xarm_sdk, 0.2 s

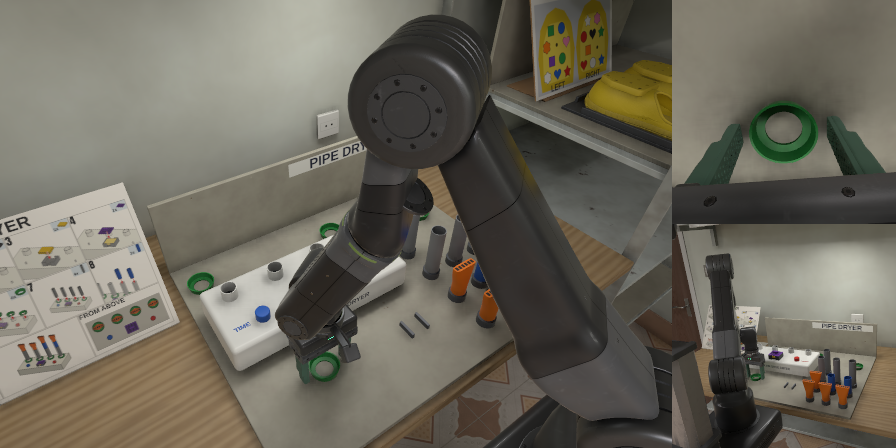R 442 170 29, 0 0 -100, 0 100 0, 74. Base. Camera 44 415 743, 64 -43 -63, -56 -83 0
arm.set_servo_cartesian([441.9, 169.9, 28.6, -179.9, 0.1, -179.8])
arm.set_gripper_position(570)
base.move(0.0, 0.0, 0.0)

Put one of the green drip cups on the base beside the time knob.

arm.set_servo_cartesian([441.9, 170.0, 28.3, -180.0, 0.1, -179.8])
arm.set_gripper_position(392)
